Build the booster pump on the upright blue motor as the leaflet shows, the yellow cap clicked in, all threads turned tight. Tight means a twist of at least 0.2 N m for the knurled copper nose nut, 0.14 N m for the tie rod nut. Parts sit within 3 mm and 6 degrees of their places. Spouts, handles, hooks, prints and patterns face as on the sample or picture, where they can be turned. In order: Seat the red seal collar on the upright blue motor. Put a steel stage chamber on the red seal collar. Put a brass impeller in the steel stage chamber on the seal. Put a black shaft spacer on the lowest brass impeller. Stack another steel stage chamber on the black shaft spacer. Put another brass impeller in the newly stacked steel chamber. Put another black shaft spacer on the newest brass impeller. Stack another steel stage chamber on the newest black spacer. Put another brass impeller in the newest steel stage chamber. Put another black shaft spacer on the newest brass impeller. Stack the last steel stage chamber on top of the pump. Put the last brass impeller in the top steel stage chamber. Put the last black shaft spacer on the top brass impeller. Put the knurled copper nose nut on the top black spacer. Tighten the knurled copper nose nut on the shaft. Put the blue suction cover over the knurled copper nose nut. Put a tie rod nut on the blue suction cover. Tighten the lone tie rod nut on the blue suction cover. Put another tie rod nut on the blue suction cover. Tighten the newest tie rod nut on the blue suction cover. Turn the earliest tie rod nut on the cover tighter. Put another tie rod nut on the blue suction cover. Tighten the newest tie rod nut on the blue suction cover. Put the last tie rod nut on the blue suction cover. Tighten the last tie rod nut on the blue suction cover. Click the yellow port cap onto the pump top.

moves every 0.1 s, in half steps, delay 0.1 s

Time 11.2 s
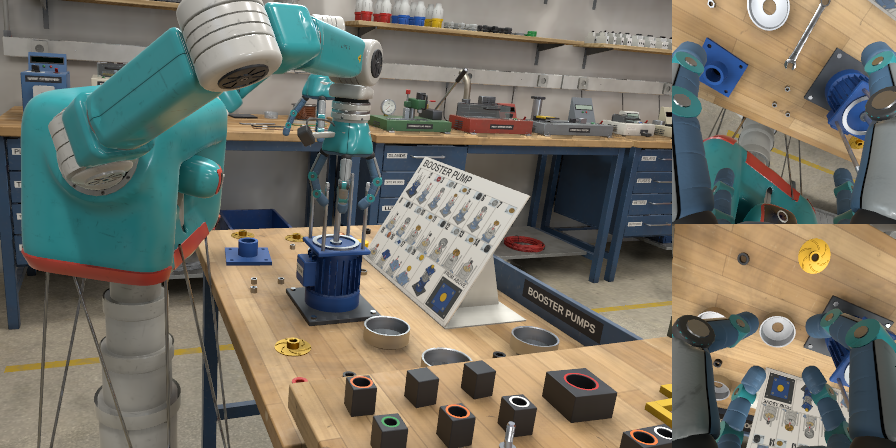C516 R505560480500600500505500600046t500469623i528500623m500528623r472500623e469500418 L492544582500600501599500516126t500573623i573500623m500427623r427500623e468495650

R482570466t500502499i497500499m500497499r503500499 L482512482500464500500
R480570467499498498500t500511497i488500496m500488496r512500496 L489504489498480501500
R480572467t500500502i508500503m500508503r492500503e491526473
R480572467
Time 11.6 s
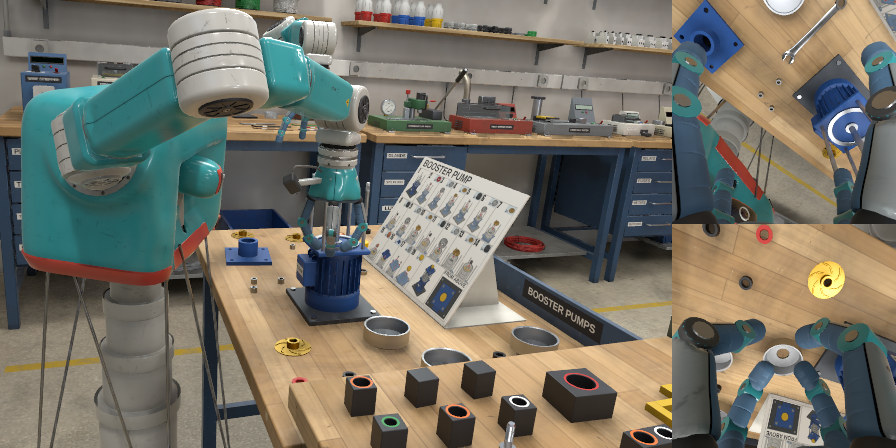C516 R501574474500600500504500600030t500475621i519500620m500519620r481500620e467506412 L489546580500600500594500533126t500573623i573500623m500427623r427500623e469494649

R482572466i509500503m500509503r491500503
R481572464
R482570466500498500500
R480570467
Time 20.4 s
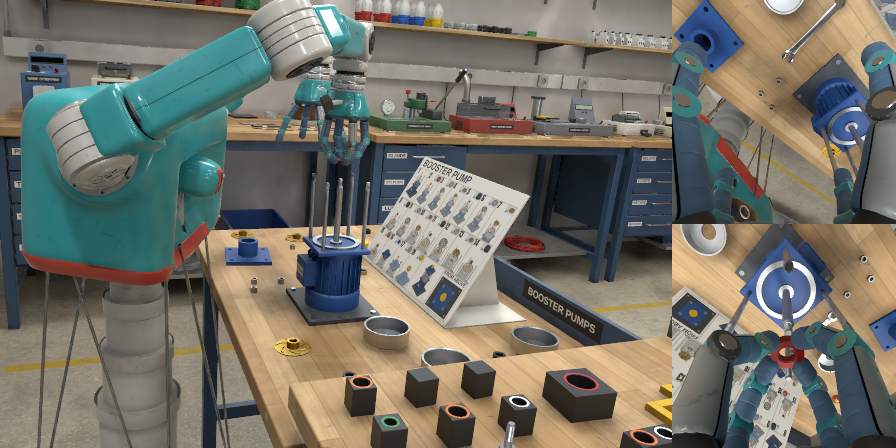C516 R506548534500600500468500595019t500487623i516500623m500518623r486500622e482496466 L489546580500600500595500533126t500573623i573500623m500427623r427500623e469494649

R498532505t501515492i473504483m503471481r520504488
R499518503t501515492i473504483m503471481r520504488
Rt501515492i473504483m503471481r520504488
R498498501t501515492i473504483m503471481r520504488
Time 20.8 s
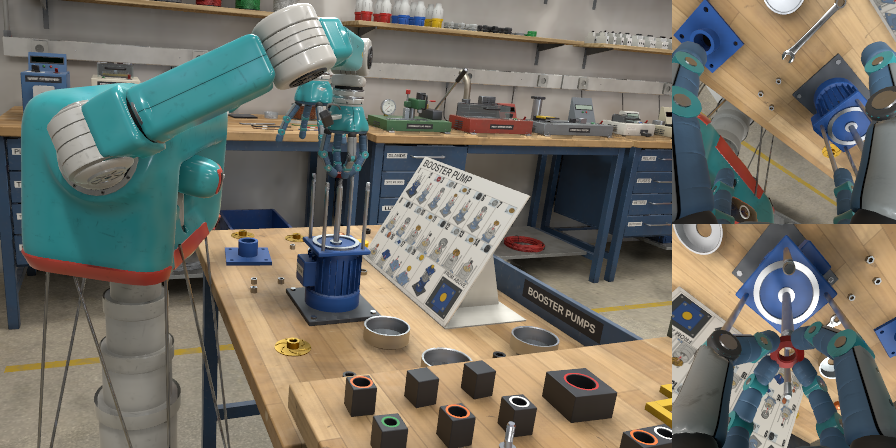C516 R506554535500600500467500595019t500486623i516500623m500518623r486500622e484499467 L489546580500600500595500533126t500573623i573500623m500427623r427500623e469494649

Rt501515492i473504483m503471481r520504489
Rt501515492i473504483m503471481r520504489
R497500499t501515492i473504483m503471481r520504489
R497504499500498500500t501515492i473504483m503471481r520504488
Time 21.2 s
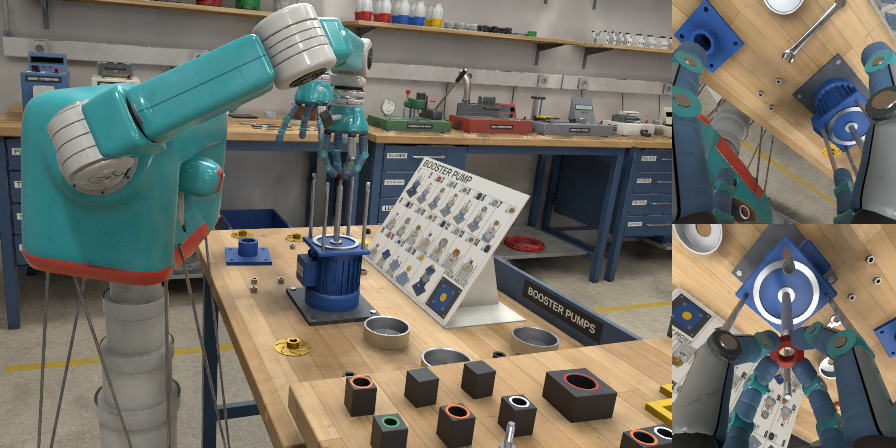C516 R506554535500600500467500594019t500486623i516500623m500518623r485500622e484499467 L489546580500600500595500533126t500573623i573500623m500427623r427500623e469494649

R498506501t501515492i473504483m503471481r520505488
R498506501t501515492i473504483m503471481r520505488
R498506501t501515492i473504483m503471481r520505489
R498506501t501515492i473504483m503471481r520505489
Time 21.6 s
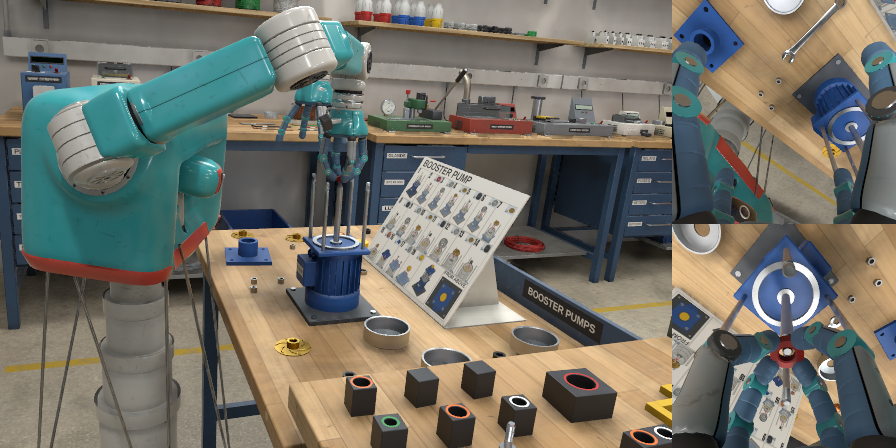C516 R506556535500600500466500594019t500486623i516500623m500518623r485500622e485500466 L489546580500600500595500533126t500573623i573500623m500427623r427500623e469494649

R498504501t501515492i473504483m503471481r520505489
Rt501514492i473504483m503471481r520505489
Rt501514492i473505483m503471481r520505489
Rt501514492i473505483m503471481r520505489
R497498499t501514492i473505483m503471481r519505489
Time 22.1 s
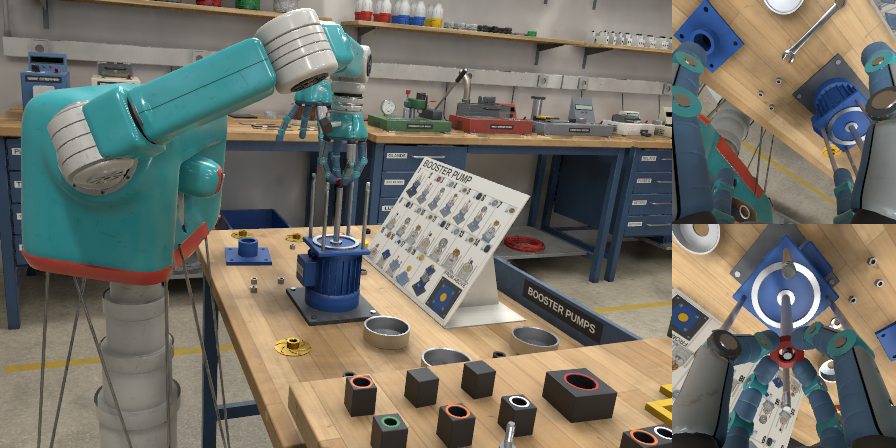C516 R506557535500600500466500594019t500486623i516500623m500518623r485500623e485501467 L489546580500600500595500533126t500573623i573500623m500427623r427500623e469494649

R497510499t501514493i473505483m503471481r519505489
R498526501t501514493i473505483m504471481r519505489e504508500
R498536501t501514493i473505483m504471481r519505489e504510500
R497540499t501514492i473505483m504471481r519505489
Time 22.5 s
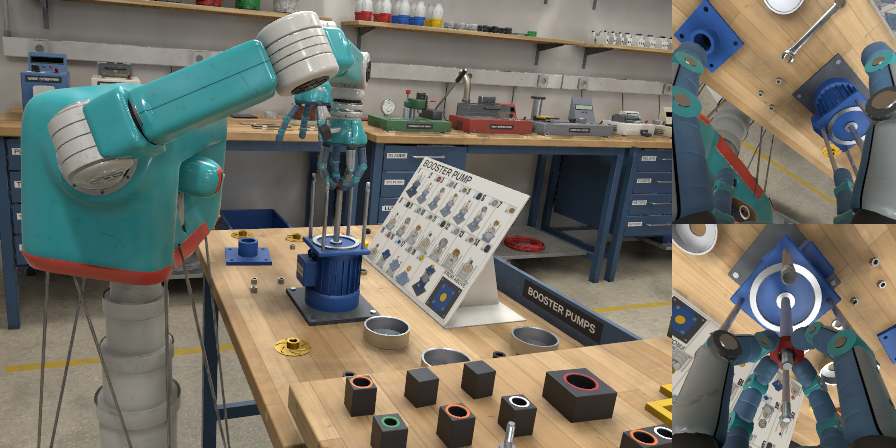C516 R506560536500600500467500594019t500486623i516500623m500518623r485500622e485502466 L489546580500600500595500533126t500573623i573500623m500427623r427500623e469494649

R497546499t501514492i473505483m504471481r519505489
R499548498t501514492i473505483m504471481r519505489
R497548499t501514493i473505483m504471481r519505490
R497546499t501514493i473505483m504471481r518505490
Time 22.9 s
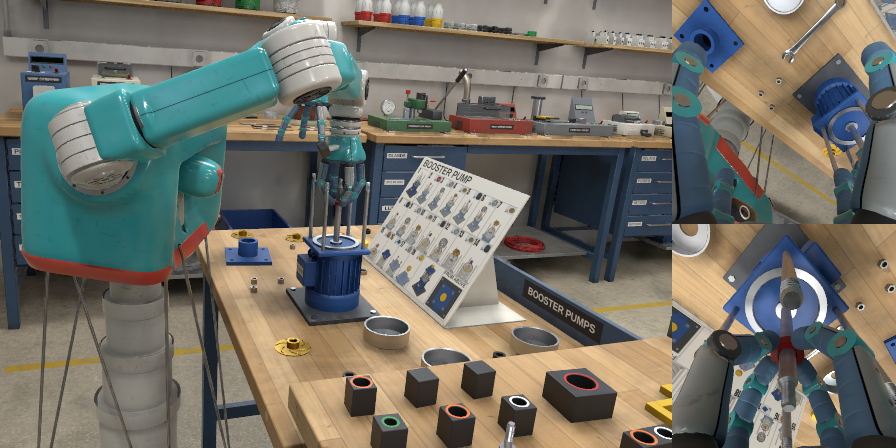C516 R506569535500600500467500594019t500486623i516500623m500518623r485500622e487505466 L489546580500600500595500533126t500573623i573500623m500427623r427500623e469494649

R497538499t501514493i473505483m504471481r518505490
R497528499t501514493i473505483m504471481r518506490
R497518499t501514493i473505483m504471481r518506490
Rt501514493i473505483m504471481r518506490
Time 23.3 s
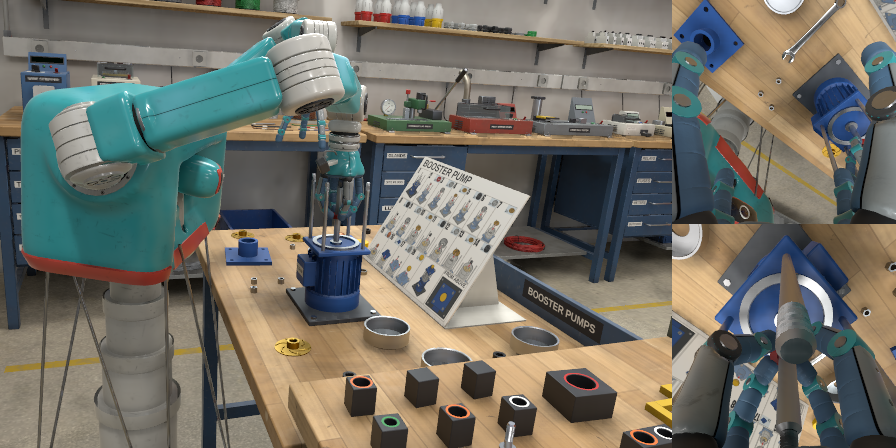C516 R506575536500600500467500594019t500486623i516500623m500518623r485500622e488509466 L489546580500600500595500533126t500573623i573500623m500427623r427500623e469494649

Rt501514493i473505483m504471481r518506490
Rt501514493i473505483m504471481r518506490
Rt501512494i477504487m502474485r516504492
Rt500505498i489502495m502488495r507502497
Rt500499500i501500500m500501500r499500500
Rt500498500i502500500m500502500r498500500
Rt500497500i503500500m500502500r498500500
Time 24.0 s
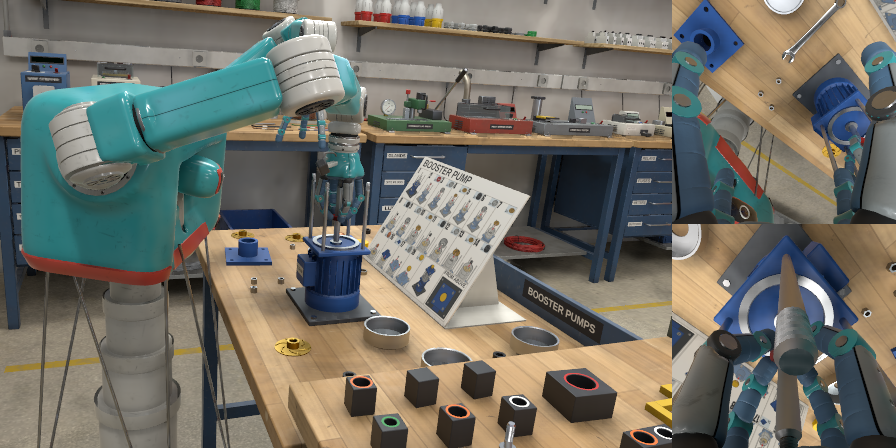C516 R506575535500600500467500594022t500485624i518500623m500520624r484500623e488509466 L489546580500600500595500533126t500573623i573500623m500427623r427500623e469494649

Rt500496500i504500500m500503500r497500500
Rt500489500i510500500m500510500r489500500
Rt500486500i517500500m500518499r481500500
Rt500477500i523500500m500524500r479500501
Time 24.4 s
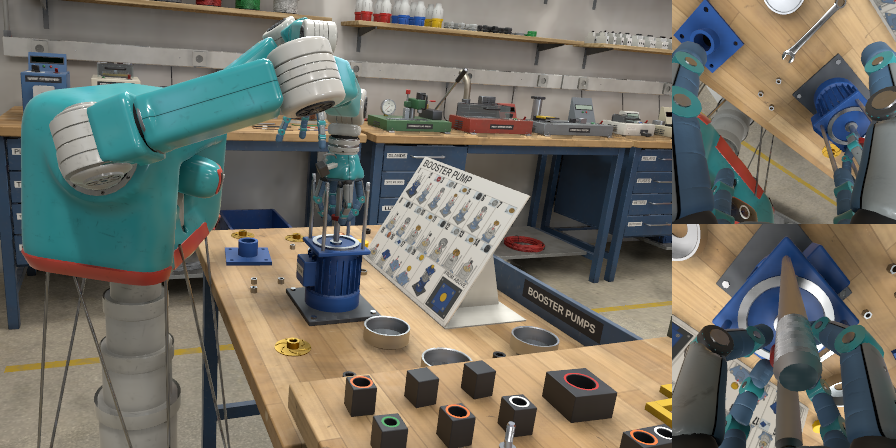C516 R506576535500600500467500594035t500477624i524500623m500526624r478500623e489509467 L489546580500600500595500533126t500573623i573500623m500427623r427500623e469494649

Rt500474500i527500500m500526500r474500501
Rt500474501i529500500m500527500r470500500
R498490501t500471499i528500499m500528499r469500499
R500468500t500476499i520500500m500518500r478500500e492480501
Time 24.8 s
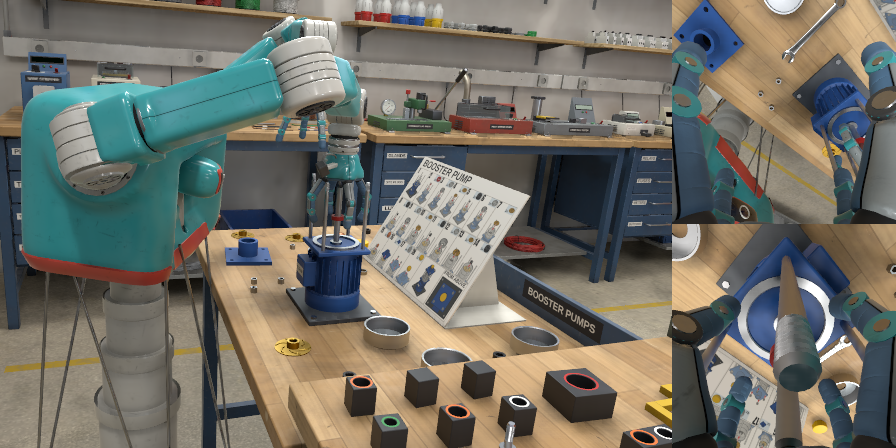C516 R506576535500600500467500594103t500444625i558500624m500560624r443500624e488509467 L489546580500600500595500533126t500573623i573500623m500427623r427500623e469494649

R499440498m500510500
R498414496t500494499i507500499m500506499r493500499
R504402488t500497499i504500499 L501498493
R512408465 L509500470
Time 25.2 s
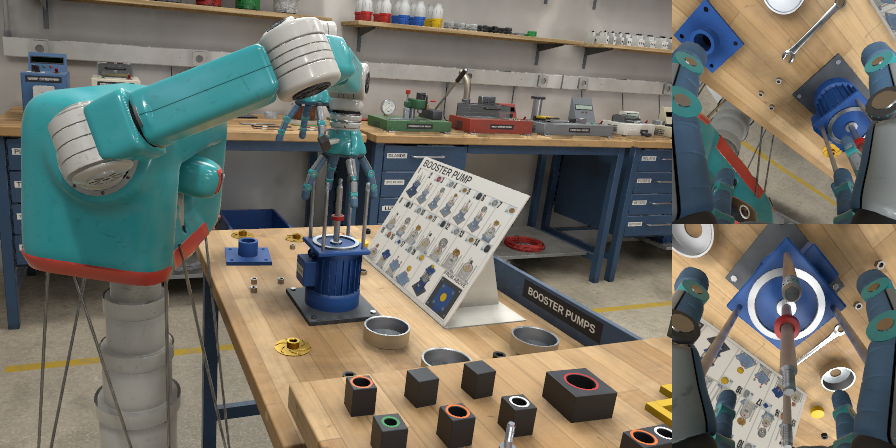C516 R506559534500600500466500594126t500428623i571500623m500572623r429500624e485502465 L490546579500600500595500533126t500573623i573500623m500427623r427500623e469494648

R520426442500502500500t500499500e483468453 L516502444
R526456420e488482438 L524506421
R526480416e492496432 L528512415
R521498431e496506443 L523518430
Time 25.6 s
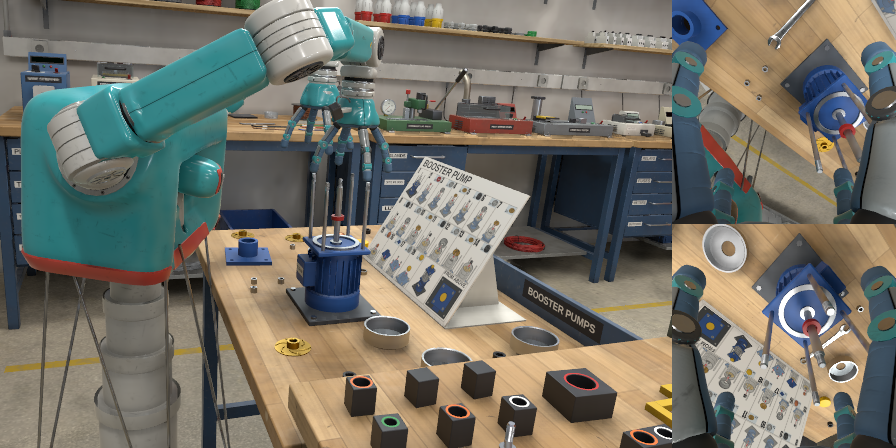C516 R511549519500600500467500595126t500427623i572500623m500573623r428500623e482498453 L495547564500600500595500532126t500573623i573500623m500427623r427500623e479492634

R513504453e497506462 L514516455
R504504479 L503508481
R500500496 L498502496
hold
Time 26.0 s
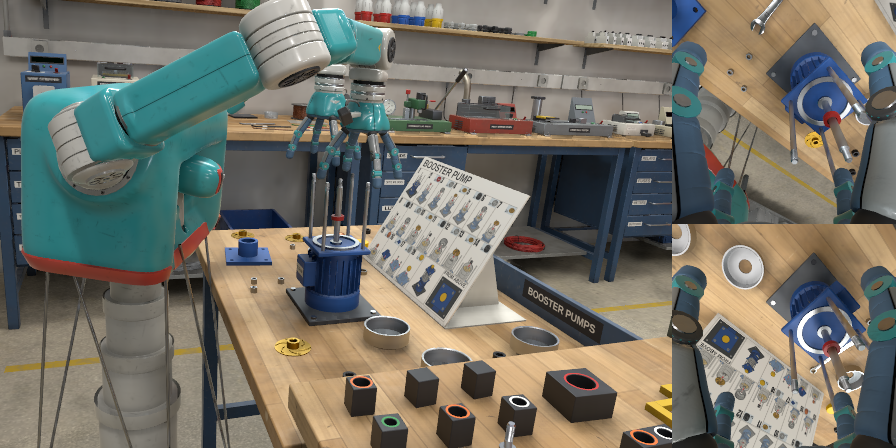C516 R513550512500600500467500594126t500427623i572500623m500573623r428500623e482498447 L497550558500600500595500533126t500573623i573500623m500427623r427500623e483492628

hold
R497524503 L500522504
R496550506 L501548508
R497566508 L504564505
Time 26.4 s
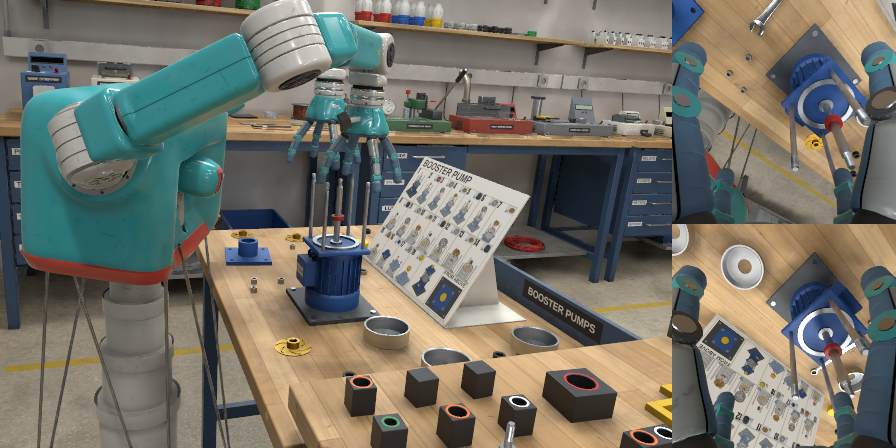C516 R513556513500600500467500594126t500427623i572500623m500573623r428500623e483501447 L497555559500600500595500533126t500573623i573500623m500427623r427500623e484494629

R495568509e514528503 L504568498
R491566510e514526507 L501568493
R494560511e512524508 L501560491
R497548508 L500546494
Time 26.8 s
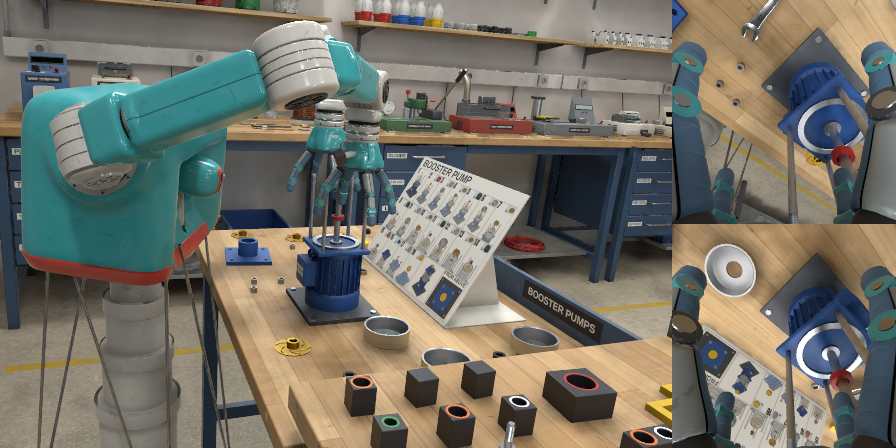C516 R513569515500600500467500595126t500427623i572500623m500573623r428500623e486505448 L498569558500600500595500533126t500573623i573500623m500427623r427500623e488498628

R497532503 L499532498
R497522499 L497524499
R497520499500498500500 L497520499
R498522501 L498520501
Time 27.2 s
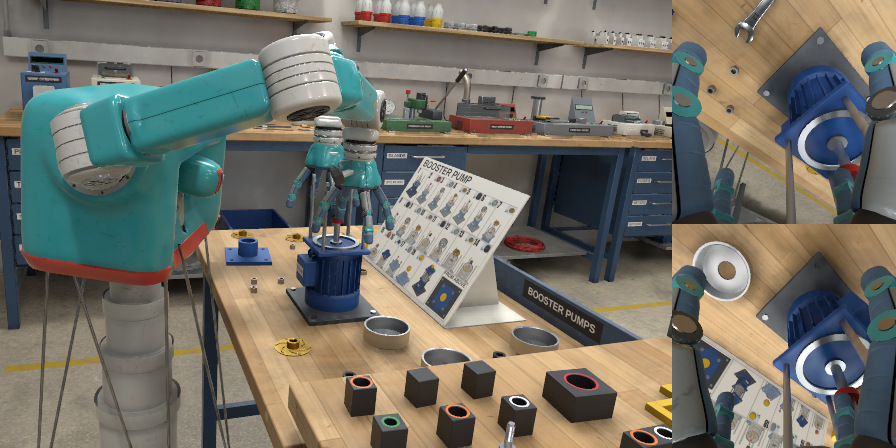C516 R513576516500600500467500595126t500427623i572500623m500573623r428500623e487509449 L498576558500600500594500533126t500573623i573500623m500427623r427500623e490502626

R498522501m500499501 L498520501
R497522499 L498522501
R496522500 L498522501
R496522500 L498520501
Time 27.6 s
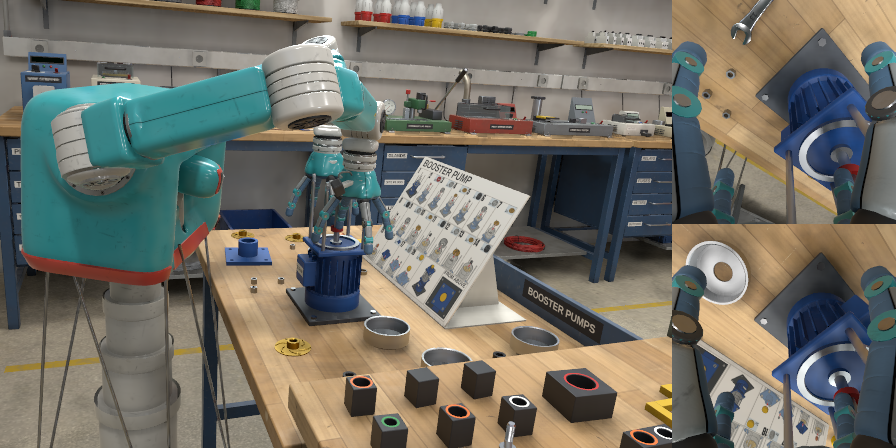C516 R513581516500600501467499594126t500427623i572500623m500573623r428500623e489513449 L498581558500600499594500533126t500573623i573500623m500427623r427500623e492505626

R498520501 L498520501
R498520501m500499500 L497520499e507504491
R498520501 L497520499
R497512499m500498500
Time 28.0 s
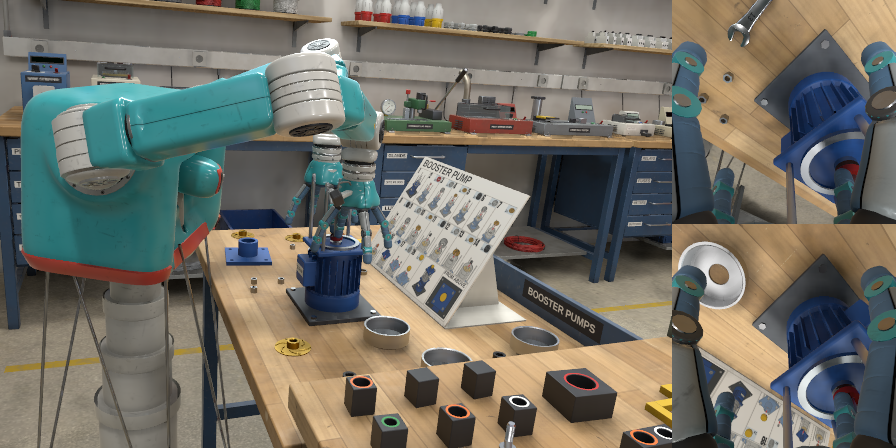C516 R513585516500600501467499594126t500427623i572500623m500573623r428500623e489514449 L498585558500600499594500533126t500573623i573500623m500427623r427500623e493506625

R497506499 L498504501
Rm500498501
hold
R497498499 L498498501r501500501
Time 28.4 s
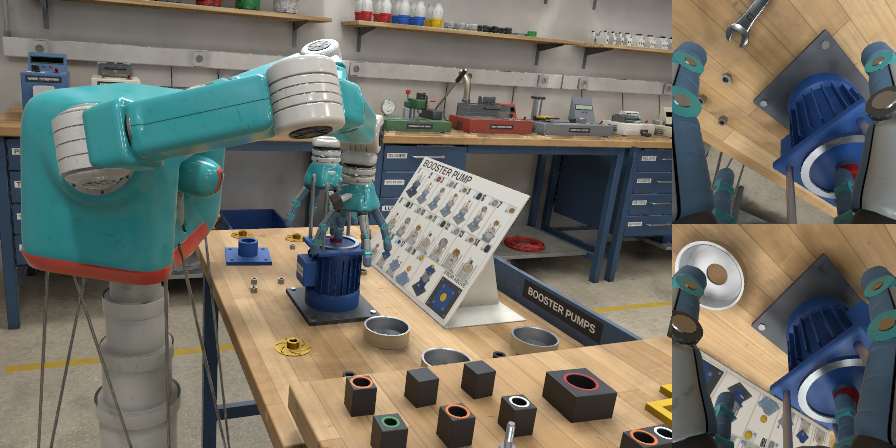C516 R513586516500600502467498594126t500427623i572500623m500574622r428500623e489515449 L498586558501600499594500533126t500573623i573500623m500427623r427500623e493506625

R501478491m500497502 L497480508
R504450483e488470492 L493452516
R502416488m500499500e482454492 L495422513
R498394496m500501499e480450498 L496402506
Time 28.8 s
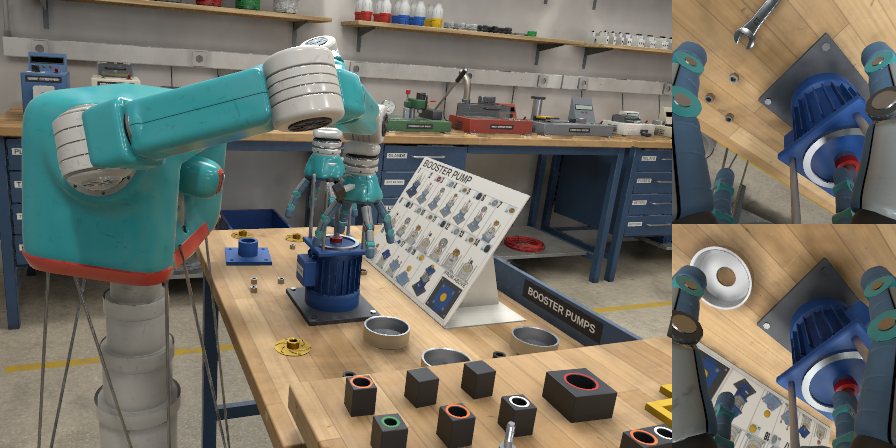C516 R513579513500600500467500594126t500427623i572500623m500571624r428500623e488512447 L498579560500600500594500533126t500573623i573500623m500427623r428500624e491504627

R500386500e479450502 L500394500r500500499
R503388497500504500500t500504500i496500500m500497499r504500500e479454502 L503396503t500496500i496500500m500504500r504500499
R515404485500518500500t500512500i488500500m500488500r512500500e481462501 L513410521t500488500i488500500m500512500r511500499
R532432472500534500500t500512500i488500500m500488500r512500500e486476497 L526428541t500488500i488500500m500512500r511500500
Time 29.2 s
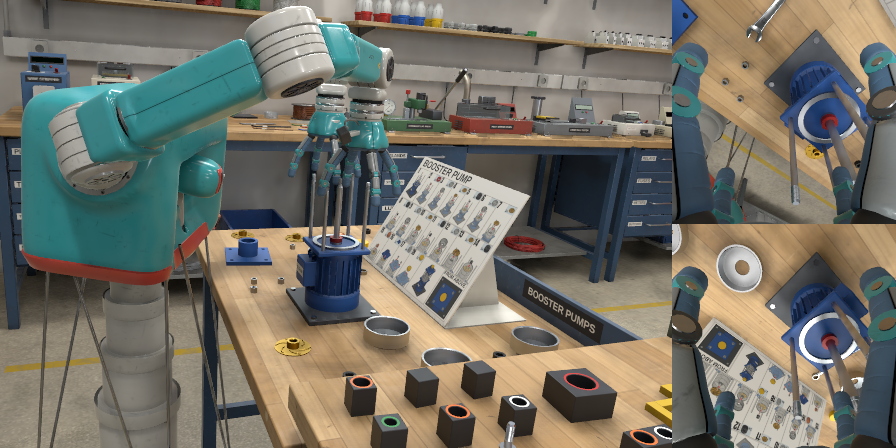C516 R514555512500600500469500595126t500429623i570500623m500570623r430500623e484501447 L498557561500600500595500533126t500570623i570500623m500430623r431500624e485495630

R547488461500548500500t500510500i490500500m500494500r509500500e498500490 L540448561t500490500i489500500m500511500r511500500
R554544456500554500500t500502501i494500501m500494501r505500501e509522485 L550464575t500493500i489500500m500511500r511500500
R543584463500544500500t500497500i498500500m500498500r502500500e515536485 L553478582t500495500i489500500m500511500r511500500
R530598473500532500500t500499500 L555484586t500495500i489500500m500511500r511500500
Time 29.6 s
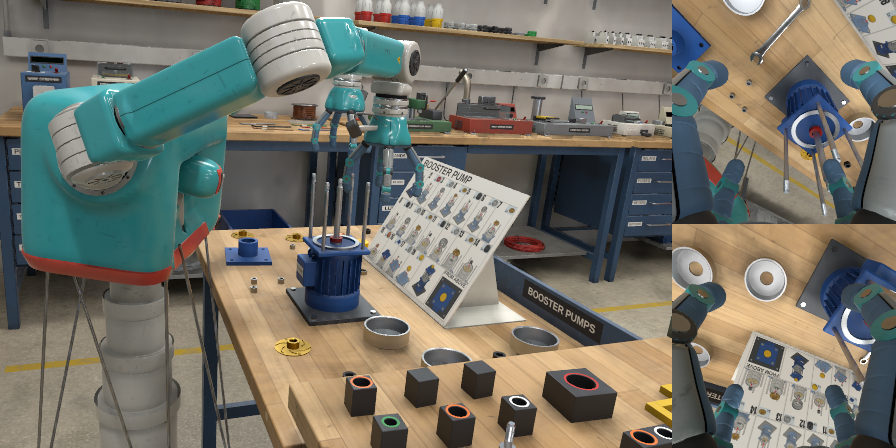C516 R524557504500600500504500600106t500440624i558500624m500559624r441500624e483501445 L508547575499600499595501532100t500557624i556500624m500444624r445500623e479495639

R518604482499522498500t500502499 L555486588t500495500i489500500m500511500r511500500
R514608486499516498500t500503500i497500500m500496500r503500500 L556490589t500493500i489500500m500511500r511500500
R510608492500512500500t500510500i484500500m500484500r516500500e518548501 L556494589t500492500i488500500m500512500r512500500
R506608493500508500500t500503500i496500500m500496500r504500500 L558496589t500491500i488500500m500512500r512500500
